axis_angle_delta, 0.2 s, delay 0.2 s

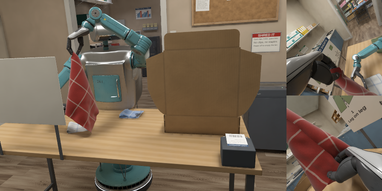R 519 -3 144, -61 79 -8, 79 61 0, 18, tips 15 31 124, 21 64 125, 4 63 125. L 505 16 433, 5 -7 -100, -66 74 -9, 0, tips 16 -43 122, 21 -57 124, 4 -57 124. Base. Camera 1625 685 536, -93 -27 -27, -26 96 -7

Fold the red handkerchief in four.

right position: 0.5 -0.4 0.0; rotation: -0.02 -0.50 -0.87 0.1; gripper: 1.4; thumb: 0.0 0.4 -0.1; index: 0.0 -0.2 0.0; middle: 0.0 -0.1 0.0
left position: 0.0 0.0 0.0; gripper: 0.0; thumb: 0.0 -0.3 -0.1; index: 0.0 0.3 -0.1; middle: 0.0 0.0 0.0
